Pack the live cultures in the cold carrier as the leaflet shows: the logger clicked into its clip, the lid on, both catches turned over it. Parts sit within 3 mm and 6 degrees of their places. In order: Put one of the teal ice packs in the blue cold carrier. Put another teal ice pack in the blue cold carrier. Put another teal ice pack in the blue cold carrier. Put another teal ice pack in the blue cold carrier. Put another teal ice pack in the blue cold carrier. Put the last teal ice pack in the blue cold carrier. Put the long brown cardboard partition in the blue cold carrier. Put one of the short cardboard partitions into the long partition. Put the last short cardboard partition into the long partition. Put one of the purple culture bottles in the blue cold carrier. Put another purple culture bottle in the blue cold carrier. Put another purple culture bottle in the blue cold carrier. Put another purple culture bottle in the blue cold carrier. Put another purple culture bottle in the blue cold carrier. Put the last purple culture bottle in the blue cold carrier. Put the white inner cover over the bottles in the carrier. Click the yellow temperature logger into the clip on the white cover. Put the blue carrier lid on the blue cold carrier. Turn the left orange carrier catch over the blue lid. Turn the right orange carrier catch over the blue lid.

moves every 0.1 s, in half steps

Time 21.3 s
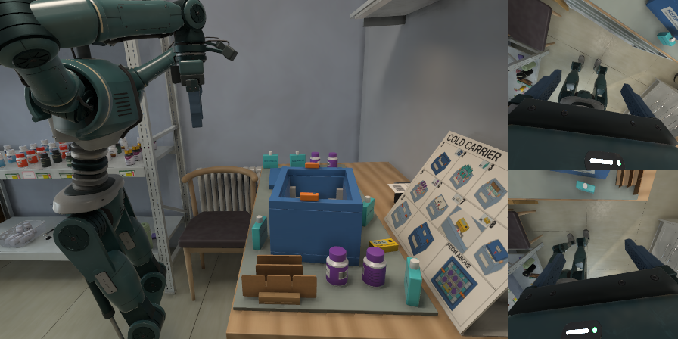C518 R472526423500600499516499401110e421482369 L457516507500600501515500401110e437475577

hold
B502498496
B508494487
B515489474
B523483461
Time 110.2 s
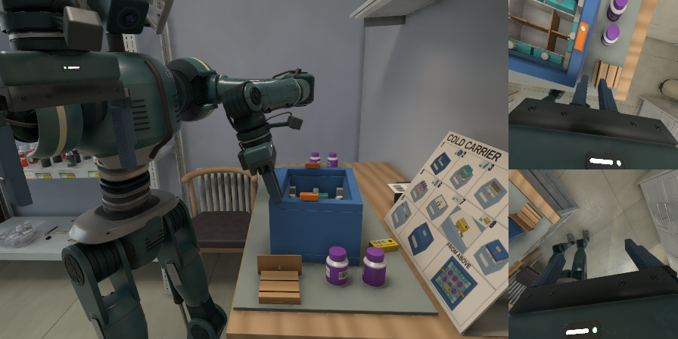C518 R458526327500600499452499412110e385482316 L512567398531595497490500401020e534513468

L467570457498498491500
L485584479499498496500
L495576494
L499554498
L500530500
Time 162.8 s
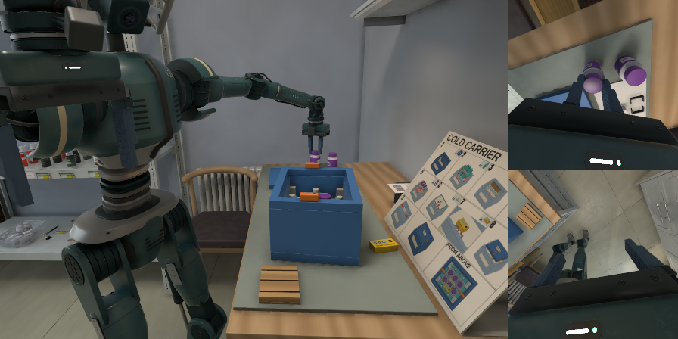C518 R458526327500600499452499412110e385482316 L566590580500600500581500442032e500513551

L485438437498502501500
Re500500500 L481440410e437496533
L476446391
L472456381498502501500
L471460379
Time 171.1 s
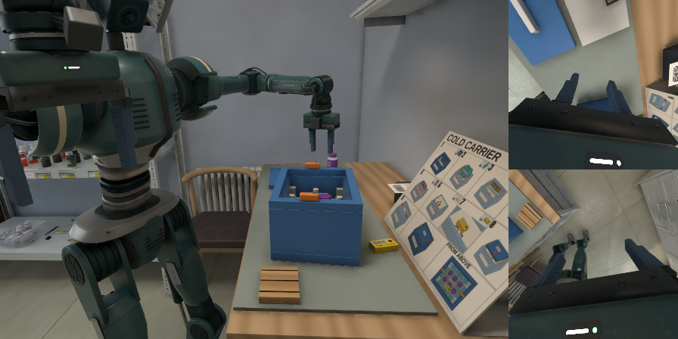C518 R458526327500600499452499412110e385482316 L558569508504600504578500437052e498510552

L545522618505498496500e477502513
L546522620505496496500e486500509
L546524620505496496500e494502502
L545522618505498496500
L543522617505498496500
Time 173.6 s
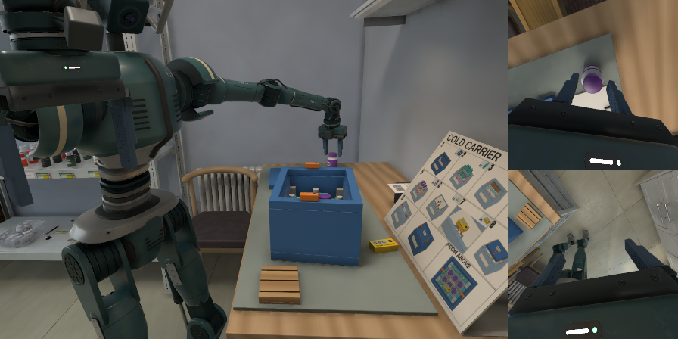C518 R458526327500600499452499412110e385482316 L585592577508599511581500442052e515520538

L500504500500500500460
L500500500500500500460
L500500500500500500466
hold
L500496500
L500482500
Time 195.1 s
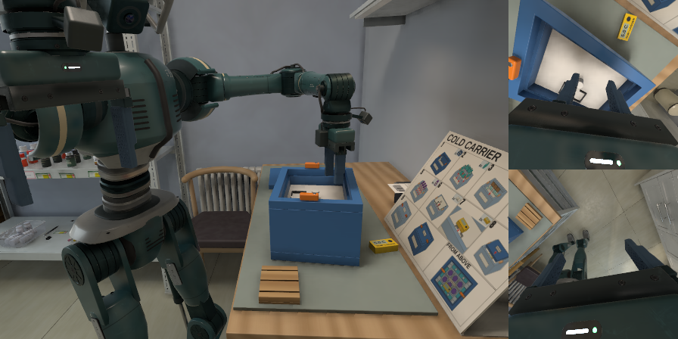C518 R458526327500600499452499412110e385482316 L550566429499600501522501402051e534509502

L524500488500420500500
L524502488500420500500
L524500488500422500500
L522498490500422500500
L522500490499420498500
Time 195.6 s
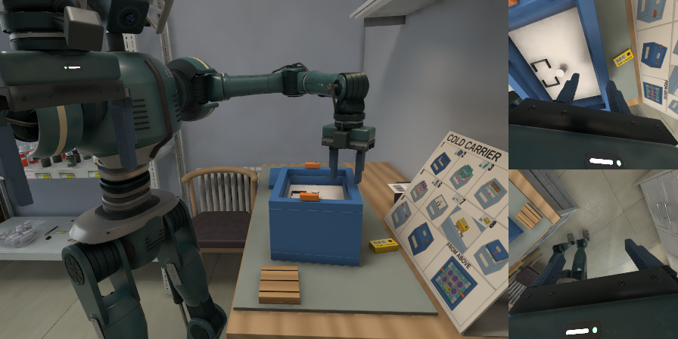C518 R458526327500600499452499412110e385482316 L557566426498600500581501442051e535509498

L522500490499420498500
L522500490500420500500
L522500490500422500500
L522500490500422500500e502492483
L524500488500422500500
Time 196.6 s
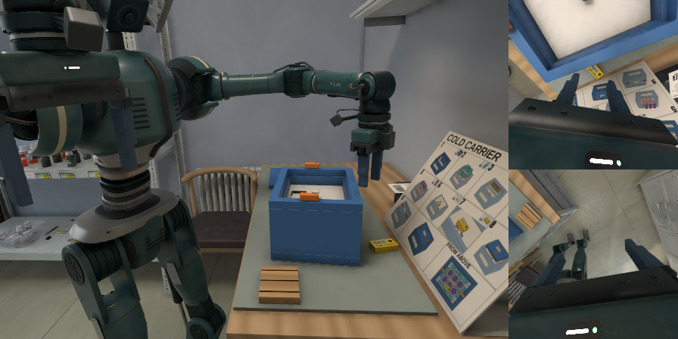C518 R458526327500600499452499412110e385481315 L568566421500600499572501570051e536509488

L527506489500420500500
L528510487500420500500
L529518484500426500500
L530528486502432499500
L527548489502442499500
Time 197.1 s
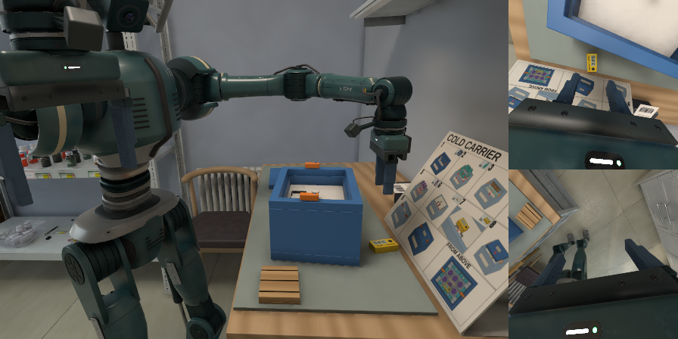C518 R458526327500600499452499412110e385481316 L577570417500600500503500600051e535511479

L519572492499460498500
L512592496499476498500
L506602498
L502588499
L500558500
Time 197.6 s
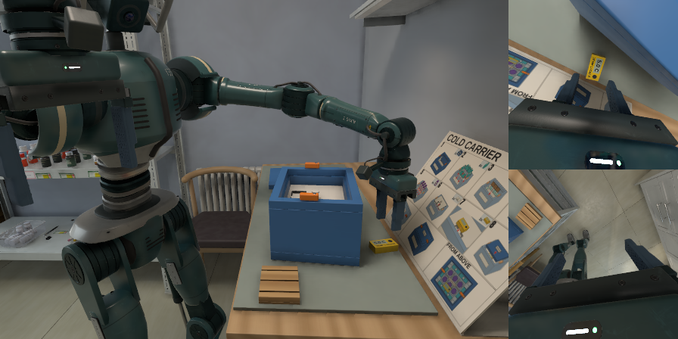C518 R458526327500600499452499412110e385481316 L580592415500600500482500598051e534522473

L500530500
L498516501
L500508500
L500504500
hold
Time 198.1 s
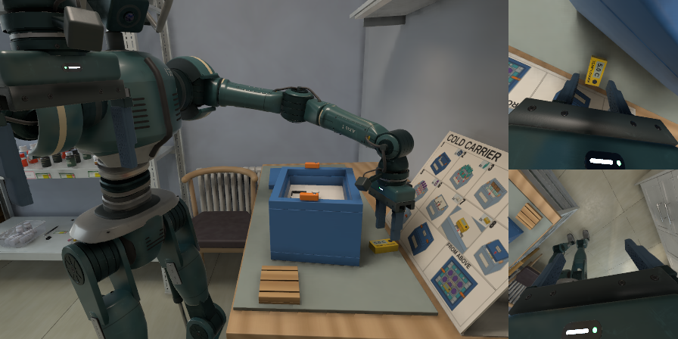C518 R458526327500600499452499412110e385481316 L580597415501600499482501598051e533524472

L500500500
hold
hold
L497510500
L496520501501502502500
L493534503501504502500
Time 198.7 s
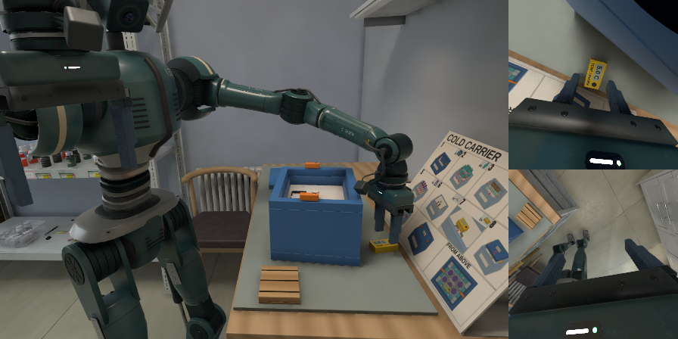C518 R458526327500600499452499412110e385481316 L579599416500600500483500599051e533525472

L493542503501504502500
L494538502
L498526501500502500460
L500514500500500500460
L500506500500500500460
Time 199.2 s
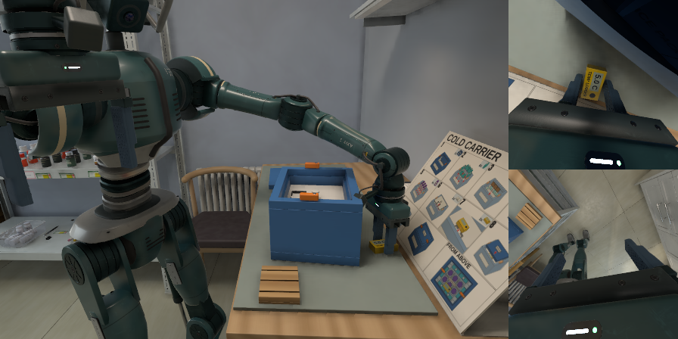C518 R458526327500600499452499412110e385481316 L578607416499600500485500599040e532529470

L500500500500500500460
hold
hold
L502496499
L502480499
L500458500
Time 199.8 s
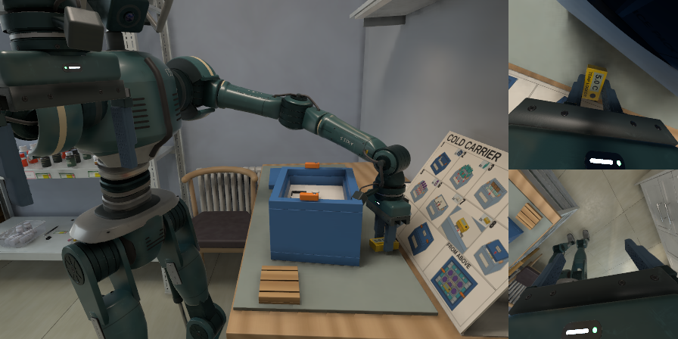C518 R458526327500600499452499412110e385481316 L578604416500600500485500599031e532529470

L500436500
L500422500
L499400498500500500500
L498386501
L494382502500502500500
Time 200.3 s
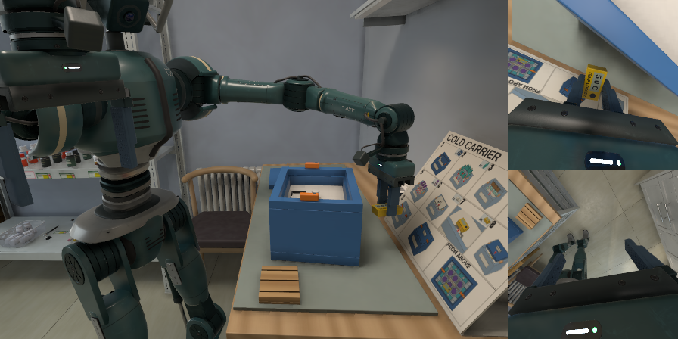C518 R458526327500600499452499412110e385481316 L578583416500600500485500599031e535517477

L488388504500508500500
Re501500502 L473410511501524502500e502450532
L454432519501542502500
L441456525501558502500
L436474526498568501500
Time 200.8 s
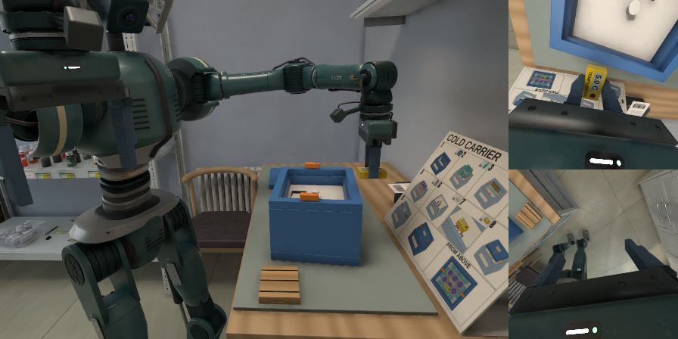C518 R458526327500600499452499412110e385481316 L567560421500600500520500598031e536506487

L436488526501576502500
L438496525501578502500
L439498524501578502500
L442498524500578500500
L442498524500578500500
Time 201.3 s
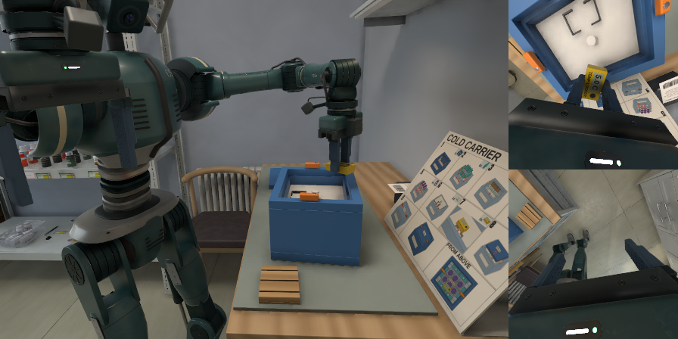C518 R458526327500600499452499412110e385481316 L551559427501600500580499561031e534505499

L442498524501576502500
L441500525501576502500e492498532
L436504526501576502500e491496533
L435516527500570500500
L441530525498560501500
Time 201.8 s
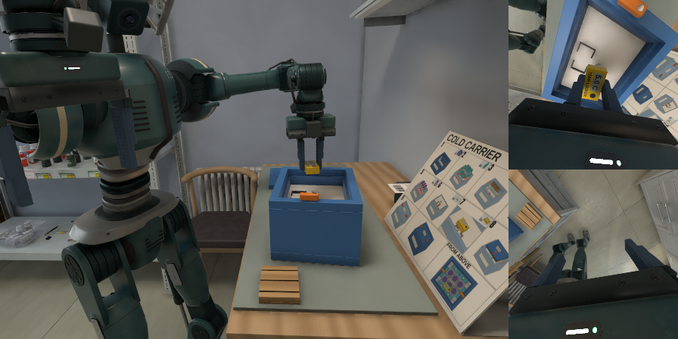C518 R458526327500600499452500412110e385482316 L534561434501600500600499497031e532506509

L454554519500544503500
L469568512501526502500
L484560505
L496538501500504500500
L500522500
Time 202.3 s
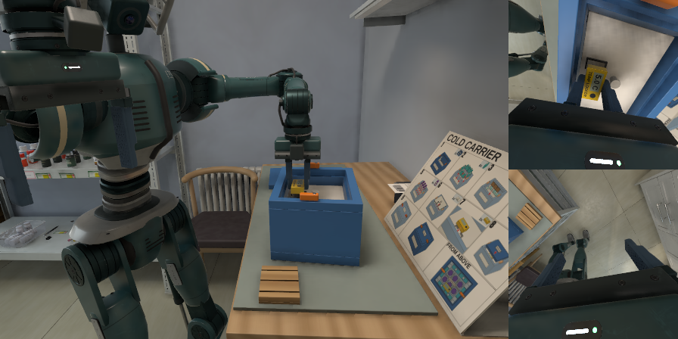C518 R458526327500600499452499412110e385482316 L529574437500600500598500480031e531512511

L502510499
L500506500
hold
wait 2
L501502502
L501506502502498499500
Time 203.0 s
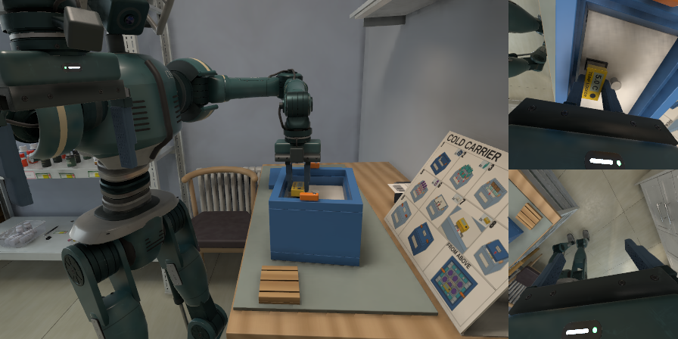C518 R458526327500600499452499412110e385482316 L529575437500600500598500480031e531513511

L500510503503498500500
L498512501
L500512500
L500512500
L500512500
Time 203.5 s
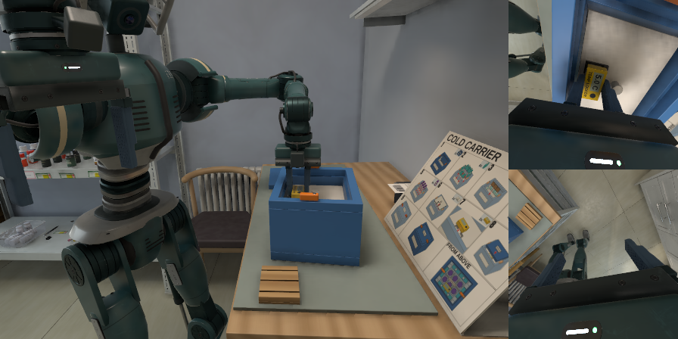C518 R458526327500600499452499412110e385482316 L529578437500600501598500481031e532514511

L500512500
L500510500
L500512500
L500500500
hold
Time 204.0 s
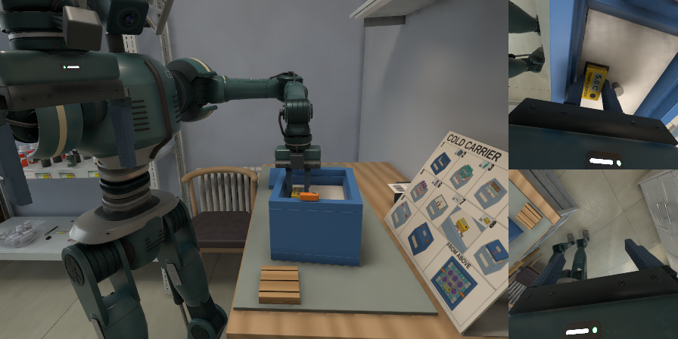C518 R458526327500600499452499412110e385482316 L529579437500600501598500481031e532514511

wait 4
L500502500
L500506500
L500512500
L500516500
L500522500
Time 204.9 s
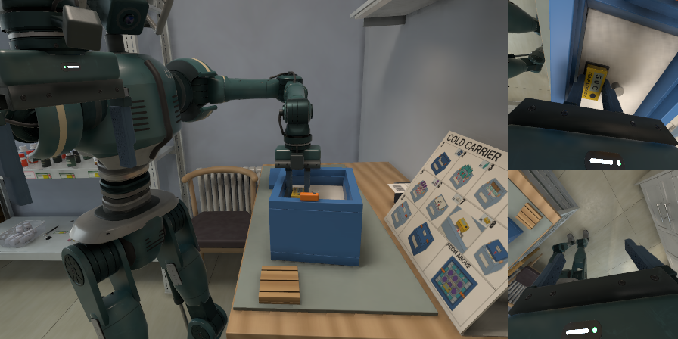C518 R458526327500600499452499412110e385482316 L529579437500600501598500481031e532515511

L500526500
L500528500
hold
L500526500
L500522500
L500516500
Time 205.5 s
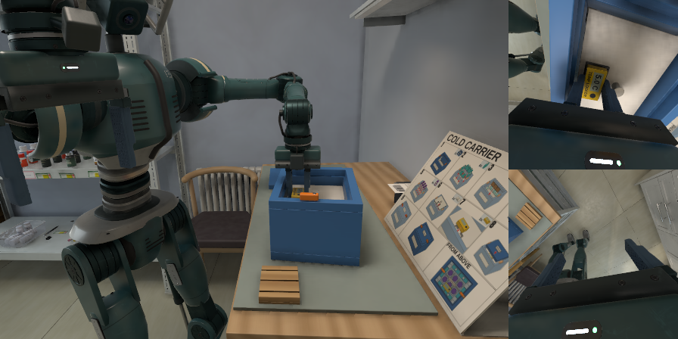C518 R458526327500600499452499412110e385482316 L529579437500600501598500481031e531515511

L500512500
L500506500
L500504500
hold
hold
L500500500500500500500
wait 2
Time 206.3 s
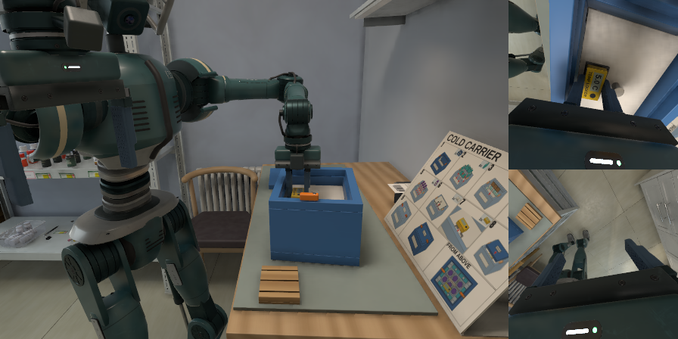C518 R458526327500600499452499412110e385482316 L529579437500600501598500481031e531515511

hold
L500500500500500500510
L500500500500500500507
hold
hold
L500496500
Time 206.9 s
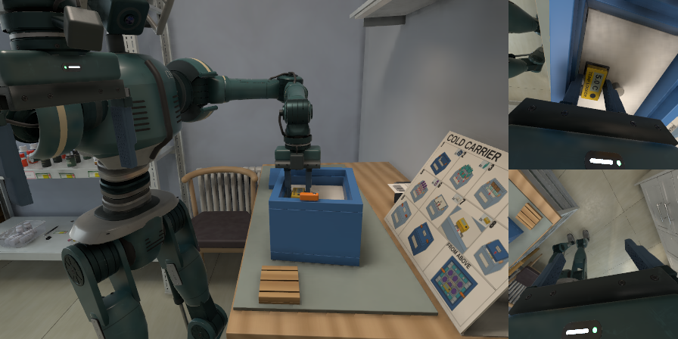C518 R458526327500600499452499412110e385482316 L528579437500600501598500481038e531515511

L500484500
L501464502
L500434503
L500414510501500502497
L501422530
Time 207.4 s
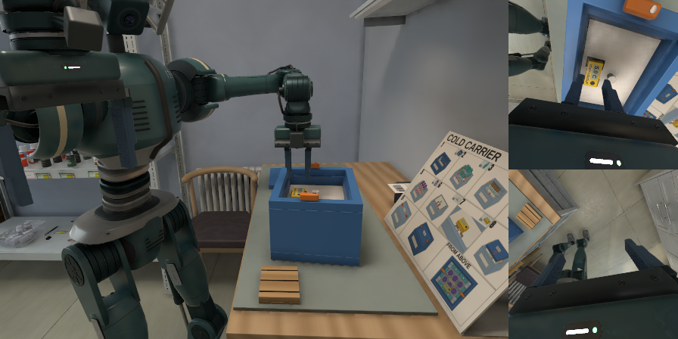C518 R458526327500600499452499412110e385482316 L529564439500600501598500481035e531510513

L501446556500498500500
L504476587
L506500611500496500500
L504518626
L504526628501496502500
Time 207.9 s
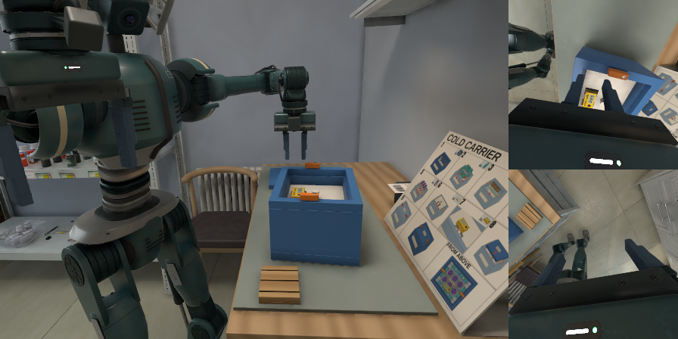C518 R458526327500600500452500412110e385482316 L530562465500600500599500483035e518509536

L505528630503496500500
L507528629502494499500
L505528630500494500500
L505528630500496500500e387506558
L506528631500496500500e394506545
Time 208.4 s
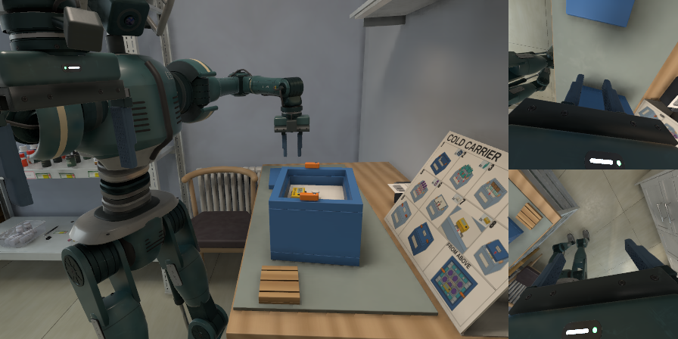C518 R458526327500600500452500412110e385482316 L531568496500600500599500487035e488511557

L505526630500494500500e401504534
L504526628e412498522
L504530628503496500500e427498515
L505532630503496500500e441498510
L506538621500496500500e455500505
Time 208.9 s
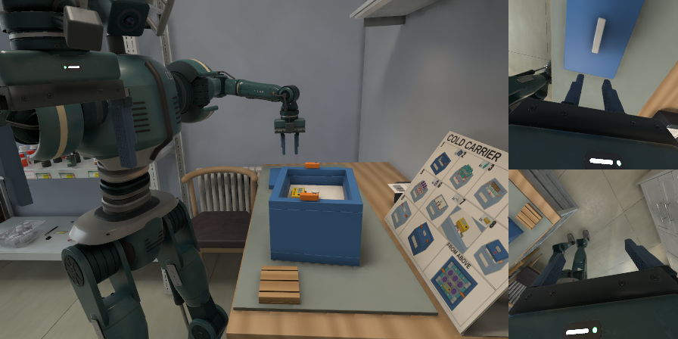C518 R458526327500600499452499412110e385482316 L533577534500600500600500492035e466511563

Re499502498 L504552600e476502502
L502560576502498499500e491502502
Re499500498 L503552542e503502500
L501538517
L503520503
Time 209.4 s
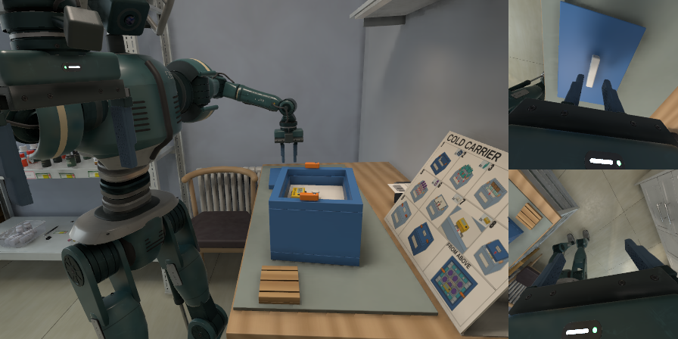C518 R458526327500600499452499412110e385482316 L533589547500600500600500493035e463512563

L501510502
L500504500
hold
hold
L500502500
L500514500
